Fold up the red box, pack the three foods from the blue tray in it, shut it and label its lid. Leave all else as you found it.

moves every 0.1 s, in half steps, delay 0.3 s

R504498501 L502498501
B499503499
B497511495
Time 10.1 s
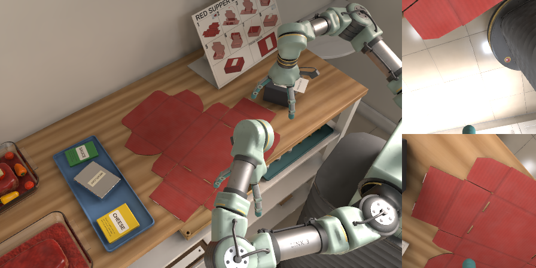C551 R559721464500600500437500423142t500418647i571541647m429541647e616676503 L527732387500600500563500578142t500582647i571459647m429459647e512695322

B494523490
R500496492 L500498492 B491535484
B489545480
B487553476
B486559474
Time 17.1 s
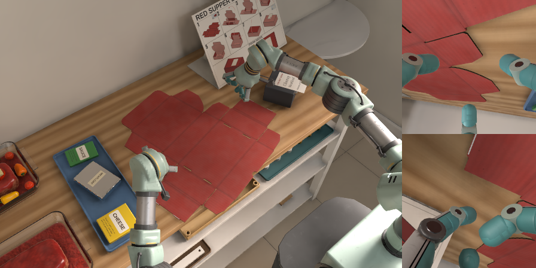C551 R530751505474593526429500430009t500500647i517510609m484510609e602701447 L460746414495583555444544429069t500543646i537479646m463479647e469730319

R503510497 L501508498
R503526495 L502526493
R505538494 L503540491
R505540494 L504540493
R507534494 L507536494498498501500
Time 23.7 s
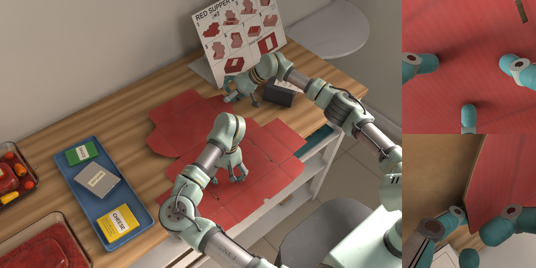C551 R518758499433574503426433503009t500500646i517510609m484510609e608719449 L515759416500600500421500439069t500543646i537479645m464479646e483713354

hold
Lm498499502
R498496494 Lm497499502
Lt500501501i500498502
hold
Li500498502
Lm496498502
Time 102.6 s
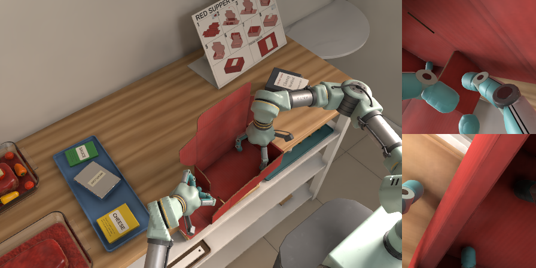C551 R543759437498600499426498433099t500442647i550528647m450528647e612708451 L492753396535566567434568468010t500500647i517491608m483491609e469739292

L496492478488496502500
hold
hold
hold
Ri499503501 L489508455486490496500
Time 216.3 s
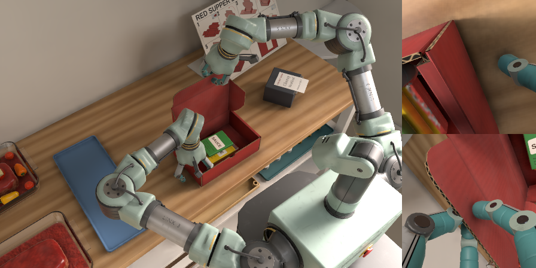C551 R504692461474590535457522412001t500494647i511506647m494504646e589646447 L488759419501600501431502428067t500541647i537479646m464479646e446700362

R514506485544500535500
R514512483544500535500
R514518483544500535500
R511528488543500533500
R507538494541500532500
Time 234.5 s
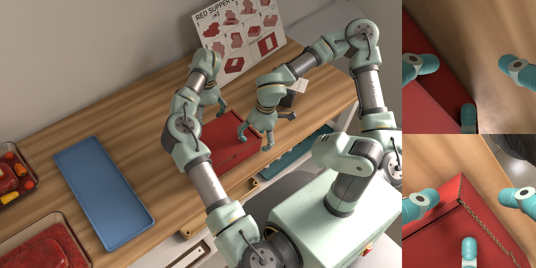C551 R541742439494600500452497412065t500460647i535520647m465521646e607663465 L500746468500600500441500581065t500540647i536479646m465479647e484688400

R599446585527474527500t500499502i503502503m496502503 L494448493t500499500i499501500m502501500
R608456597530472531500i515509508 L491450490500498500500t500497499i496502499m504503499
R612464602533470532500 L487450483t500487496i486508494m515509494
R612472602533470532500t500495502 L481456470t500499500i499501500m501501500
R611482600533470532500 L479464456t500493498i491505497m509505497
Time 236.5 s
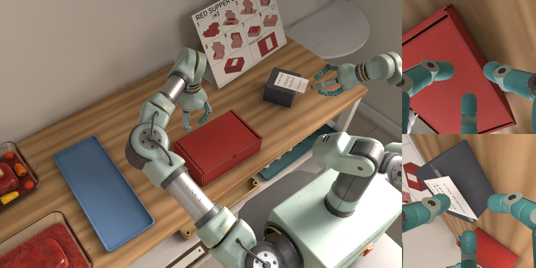C551 R602738498430564531494538408043t500470647i526515646m474515646e692722433 L489728446500600500441500580036t500526647i522487647m477487647e465674380

R499494496
hold
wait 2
R485504505
R470512511e489464524
R459518516e486446531
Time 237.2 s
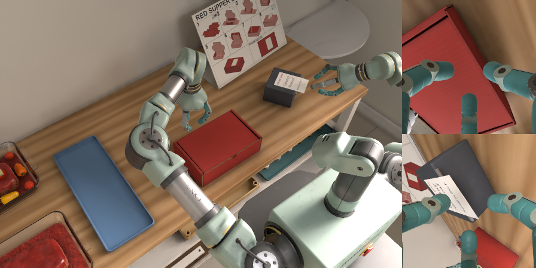C551 R602738497430564531494538408043t500470647i526515646m474515646e692722433 L489728446500600500441500580036t500526647i522487647m477487647e465674380

R457516517500498500500
R458508515
R464502513
R475498507
hold
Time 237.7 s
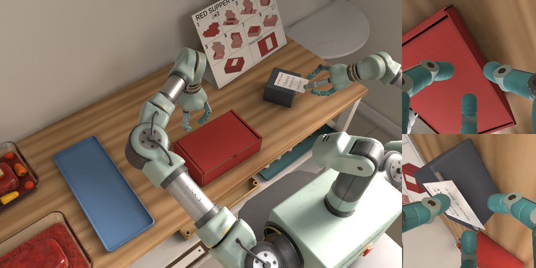C551 R595741500430564531495538408043t500470647i526515646m474515646e690716437 L489728446500600500441500580036t500526647i522487647m477487647e465674380

hold
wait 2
Rt500505500i496498500m504498500
hold
Rt500505500
Rt500505500i496498500m504498500
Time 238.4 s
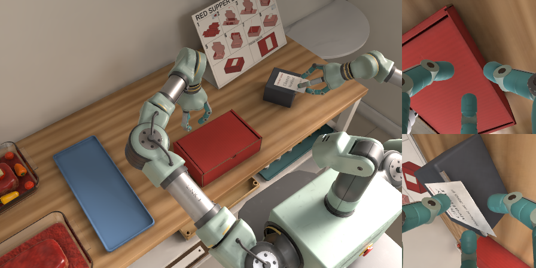C551 R591741502430564531495538408043t500470647i526515646m474515646e688712441 L489728446500600500441500580036t500526647i522487647m477487647e465674380

Rt500505500i497498500m504498500
Rt500505500i497498500m504498500
Rt500505500i496498500m504498500
Rt500505500i496498500m504498500
Rt500505500i496498500m504498500
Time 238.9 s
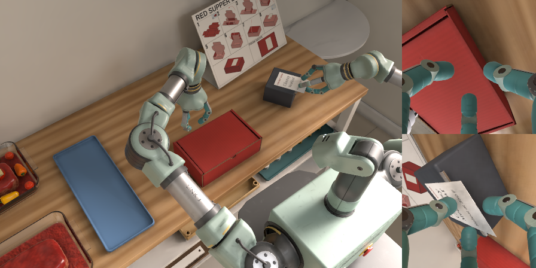C551 R591741502430564531495538408030t500478647i520512646m480512646e688712441 L489728446500600500441500580036t500526647i522487647m477487647e465674380

Rt500505500i496498500m504497500
Rt500505500i496498500m504497500
Rt500505500i496497500m504497500
Rt500505500i496497500m504498500
Rt500505500i496497500m504498500
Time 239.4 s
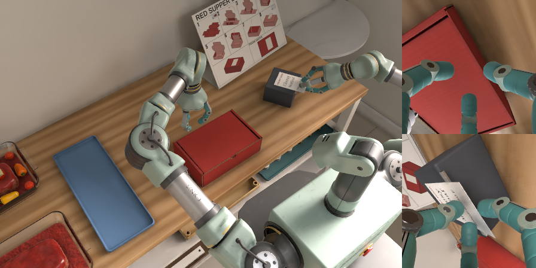C551 R591741502430564531495538408016t500486647i515509646m485509646e688712441 L489728446500600500441500580036t500526647i522487647m477487647e465674380

Rt500506500i495497500m504498500
Rt500505499i499499499m504497500
Rm504497500
Rm505497500
Rt500508496i490494495m506497496
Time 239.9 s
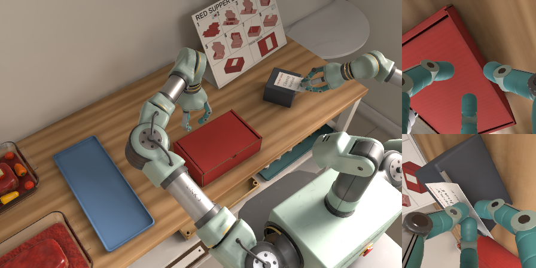C551 R592741502430564531495538408006t500492648i512507648m491505647e688712440 L489728446500600500441500580036t500526647i522487647m477487647e465674380

Rt500512493i484491491m512494491
Rt500516491i479488488m516491488
Rm516492489
hold
hold
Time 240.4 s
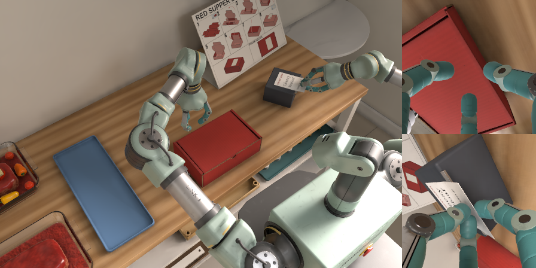C551 R591741502429564531495538408003t500493648i513507647m493503647e688712441 L489728446500600500441500580036t500526647i522487647m477487647e465674380

hold
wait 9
R501490496
R501468496
R501444496
R503428495i485491490
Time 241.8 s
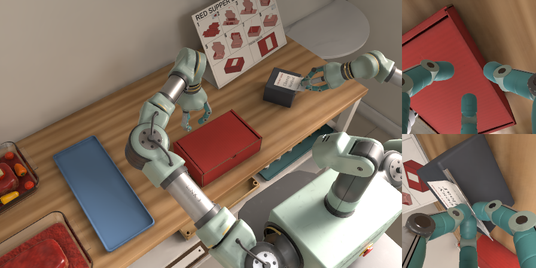C551 R591741502429563531495539408000t500494647i510506646m494503646e688712440 L489728446500600500441500580036t500526647i522487647m477487647e465674380

R500418494t500512493i488493492m512493491
R496418495t500510494i491494494m510494493
R483420484499504498500
R463426467500508500500
R439442443500512500500
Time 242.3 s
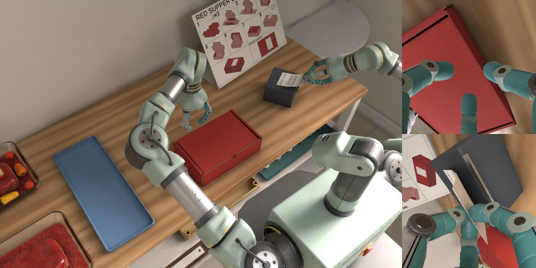C551 R592731502430564531495538408000t500495647i507505645m494504646e687710442 L489728446500600500441500580036t500526647i522487647m477487647e465674380

R419464424500516500500
R405482412500518500500
R398494405500520500500e446428543
R396496404501520502500e431412548
R396496404501520502500
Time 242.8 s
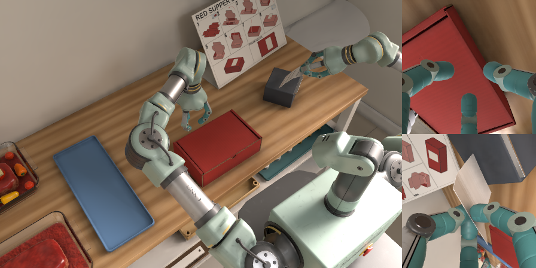C551 R583718495432564535489538408000t500495647i507505645m494504646e683703446 L489728446500600500441500580036t500526647i522487647m477487647e465674380

R393494409501520502500
R388490419498520501500
R383486424498520501500e331382549
R378486422498520501500e310382534
R384490412501520502500e295388513
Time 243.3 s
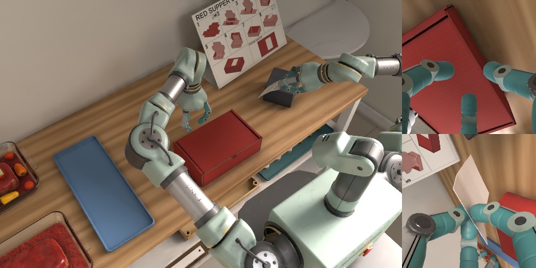C551 R562717477438564545476539411000t500495647i507505645m494504646e669686456 L489728446500600500441500580036t500526647i522487647m477487647e465674380

R390498399501520502500
R402504389501520502500
R412510387498520501500
R412508389500520500500e298442439
R408504396500522500500e308454424
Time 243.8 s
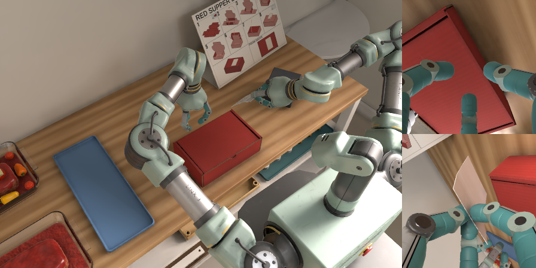C551 R539716461445564553464539415000t500495647i507505645m494504646e631661462 L489728446500600500441500580036t500526647i522487647m477487647e465674380

R420502415500518500500e349468428
R448500447e409488454
Re463498482
hold
hold
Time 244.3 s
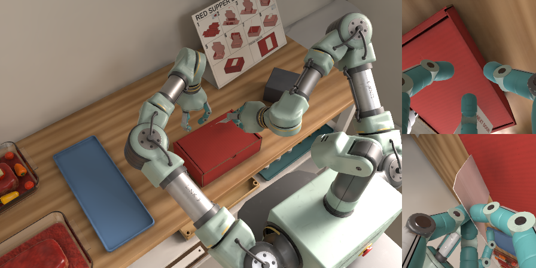C551 R520717440453564561451539422000t500495647i507505645m494504646e590649451 L489728446500600500441500580036t500526647i522487647m477487647e465674380

hold
hold
hold
hold
R502498501
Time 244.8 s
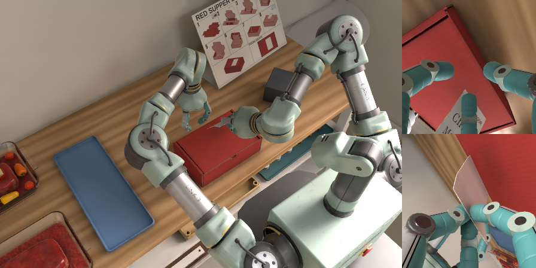C551 R517717437454564561450538422000t500495647i507505645m494504646e586648448 L489728446500600500441500580036t500526647i522487647m477487647e465674380

hold
hold
hold
hold
R500508500
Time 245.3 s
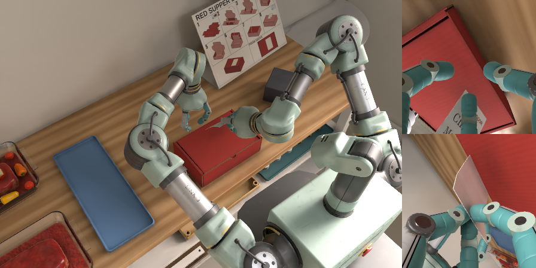C551 R517718437454564561450538422000t500495647i507505645m494504646e586648448 L489728446500600500441500580036t500526647i522487647m477487647e465674380

R497520503500502500500
R495530506
R495534506
R500532500498502499500
R506530492497502497500
R511528486494500495500
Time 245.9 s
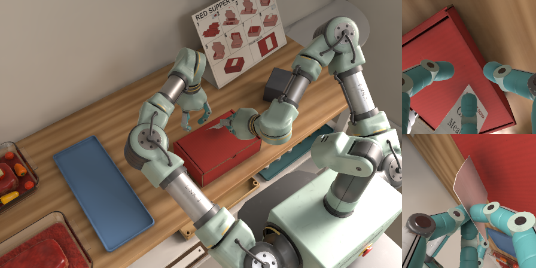C551 R516721438455565561450538423000t500495647i507505645m494504646e584650449 L489728446500600500441500580036t500526647i522487647m477487647e465674380

R512528484492500494500 L506498498
R512530484492500494500 L527506507506500505500
R511530486492500494500 L551516516511500507500
R511532486492500494500 L571526522514502511500
R511530488489500493500 L576530525516502512500
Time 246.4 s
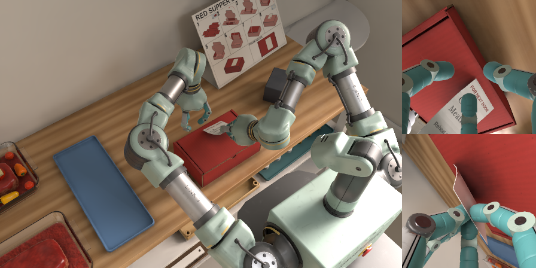C551 R517728437457568559450537422000t500495647i507505645m494504646e580654450 L489728446500600500440500580036t500526647i522487647m477487647e465674380

R511532488489500493500 L574532524516502510500
R509530489489500493500 L565534520513502509500
R506522492 L543534512508500506500
L526536505505500503500
L510534499
